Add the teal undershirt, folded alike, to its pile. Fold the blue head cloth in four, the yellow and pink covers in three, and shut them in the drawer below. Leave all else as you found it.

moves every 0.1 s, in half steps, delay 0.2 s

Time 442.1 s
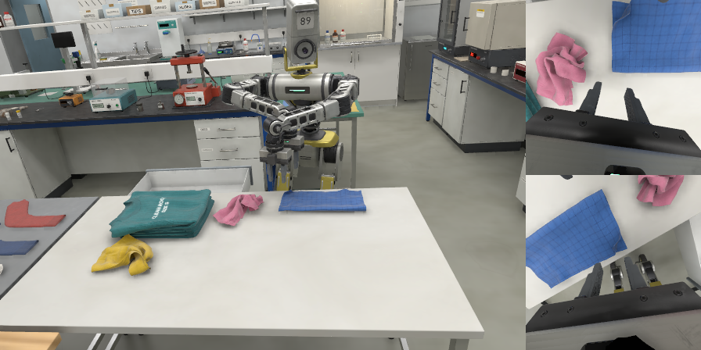C525 R520664604498600495408500539040e462594651 L506664573500600500592500461042e567603607

B500500560
R498500502 B500500550
L498500500 B500500539
B500500527
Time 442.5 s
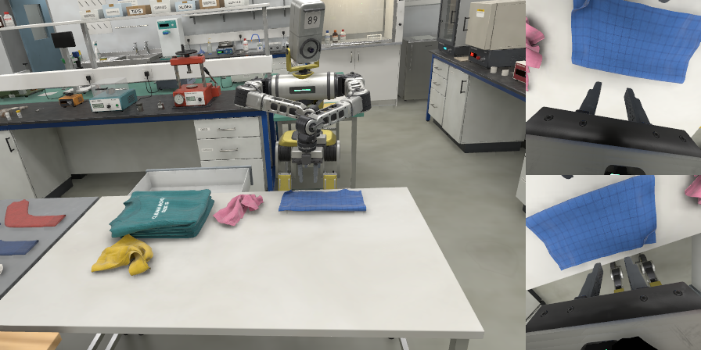C525 R541664601499600495402500520040e476594635 L534664569499600500598501480042e587603614

L498500502 B500500514
R496500499 L496500501
hold
hold
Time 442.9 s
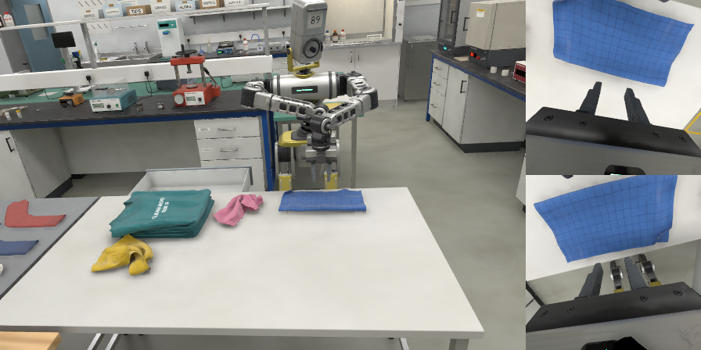C525 R548664601499600495401500513040e483594629 L543663568500600500599500487042e595603618

hold
R500502500 L500502500
R500510500 L500510500
R500522498 L500522500
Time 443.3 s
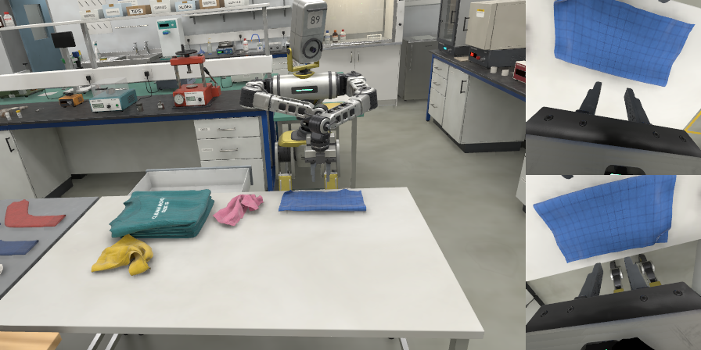C525 R548664601499600495401500513040e482594630 L543664568500600500599500486042e595603618

R500536498 L500536500
R498548498500502500500 L500548502500502500500
R498552498 L502552502
R501550496 L502552500
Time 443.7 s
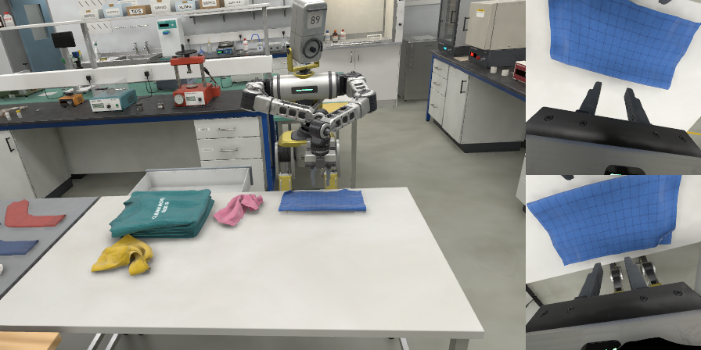C525 R548669601499600495401500514040e483597629 L543669568500600500599500486042e595605618

R501550496 L500550500500502500500
R499550496500502500500 L500550502
R498550498e510522500 L500552502
R498550498 L500550500
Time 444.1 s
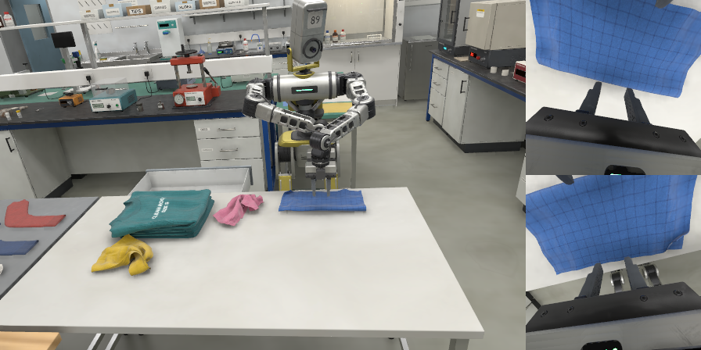C525 R548680600499600495401500514040e484603629 L543680569500600500599500485042e593611618

R500546498 L500544500498502500500
R500540498 L502540500
R500528498498502500500 L500530502
R498520498 L500520502
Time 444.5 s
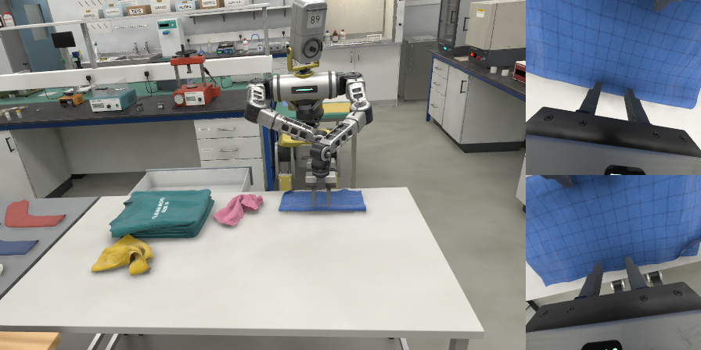C525 R547691600499600496401500515040e486609629 L543691569500600500599500484042e591617619

R500510500 L500510500500500500497
hold
R500500500
hold
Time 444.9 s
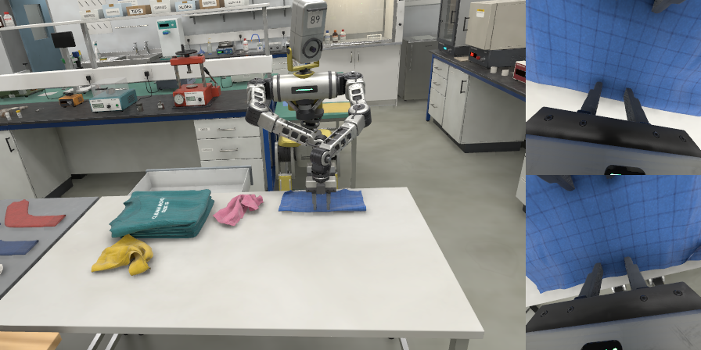C525 R547694599499600495401500516040e487612629 L543694569500600500599500484039e590620620

hold
hold
hold
L500500500
R500500498
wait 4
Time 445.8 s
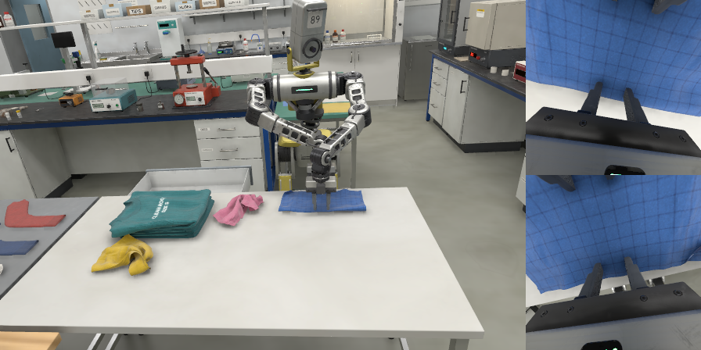C525 R547694599499600495401500516040e487612629 L543694569500600500599500484039e590620620

R500504500 L500504500
R500506500
R500508500 L500504500
R500506500 L500502500
R500508500 L500502500
L500504500
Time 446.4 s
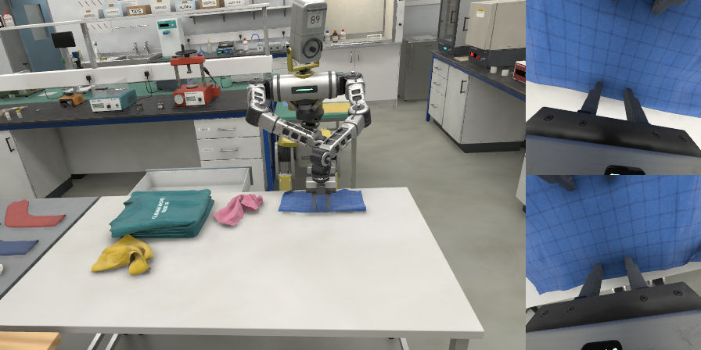C525 R547695599499600495401500516040e487613629 L543695569500600500599500484039e590620620

hold
R500508500500500500492 L500504498500500500493
R500506500
L500504500
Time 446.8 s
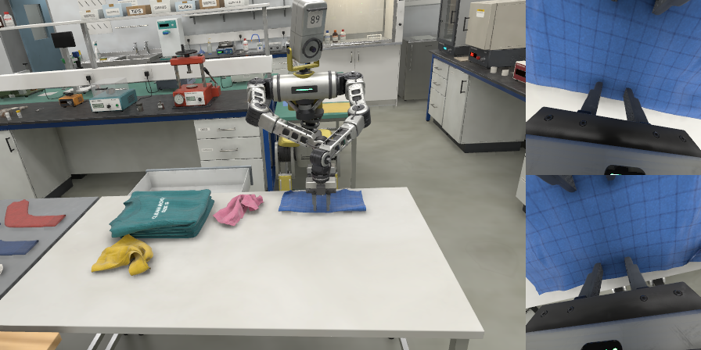C525 R547695599499600495401500516039e487613630 L543696569500600500599500484039e590621620

L500506500500500500503
R500508500500500500495 L500504500500500500495
L500504500502500500490
R498506500 L502506500
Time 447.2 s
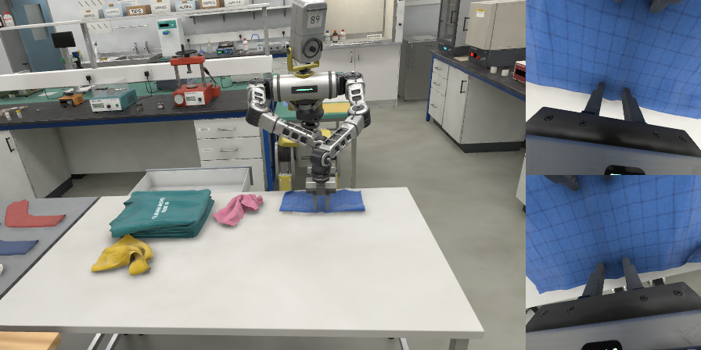C525 R548695599499600495401500516032e487613629 L543696569500600499599500484035e590621620

L500506500500500500504
R498508500500500500493 L500506500500500500497
hold
hold
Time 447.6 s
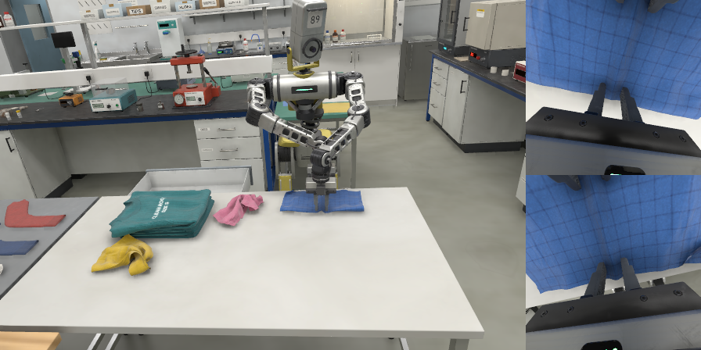C525 R548695599499600495401500516028e487613629 L543696569500600500599500484029e590621620

hold
R500506500502500500495 L500506500500500500492
hold
R500508500 L502506500500500500503
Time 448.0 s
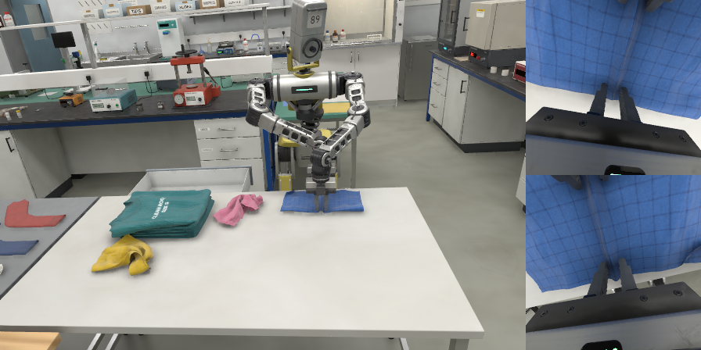C525 R547695599499600495401500516021e487613629 L543696569500600500599500484022e589621620

hold
R500508500500500500494 L500506500500500498492
L500506500500500498491
L500506500500500500495
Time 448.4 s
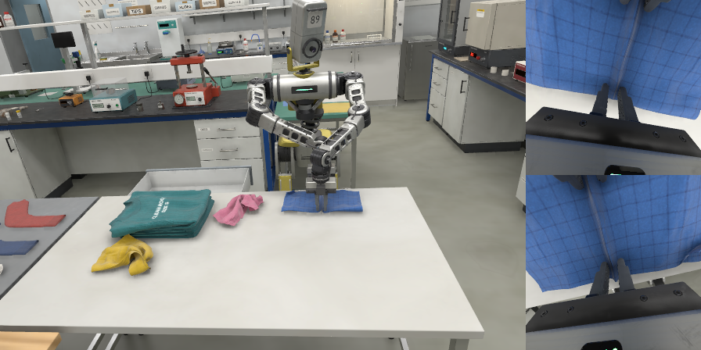C525 R547695599499600495401500516016e487613630 L543696569500600500599500484018e590621620

L502506498500500500504
R500508500500500500496 L502506500500500500496
L500508500502500500494
R498506500500498500504
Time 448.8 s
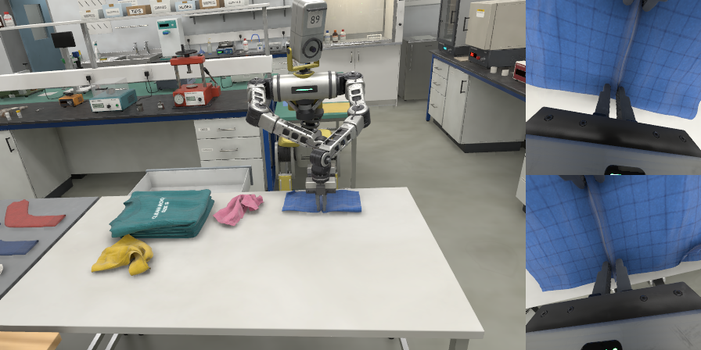C525 R548695599499600495401500516004e487613630 L543696569500600499599500484012e590621620

L502506500500500500504
R500508500500500500495 L502506500500500500495
hold
L500508500
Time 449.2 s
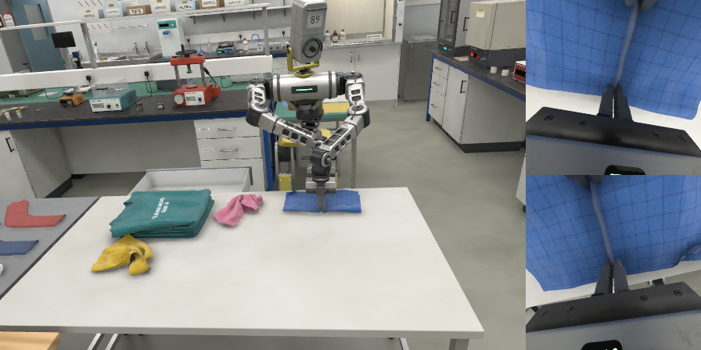C525 R547695599500600495401500516006e487613630 L543696569500600500599500484006e589621620

hold
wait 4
R498500502 L500500500
R498492502 L500492500
R500480500 L500480498
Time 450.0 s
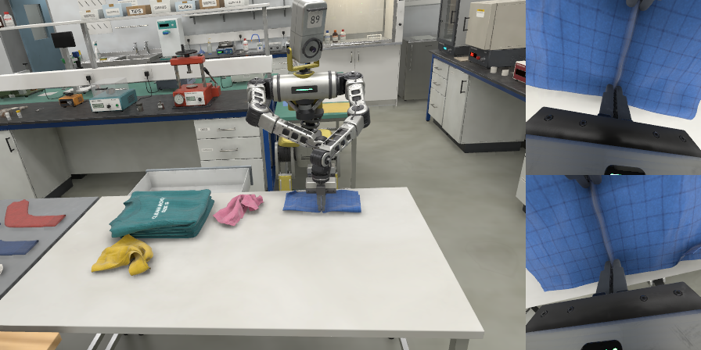C525 R548695599500600495401500516003e487613630 L543696569500600500599500484003e589621620

R500468500 L500468498
R500464502500500502500 L500464500
R500466502 L500466502500502500500
R500466500 L500466500
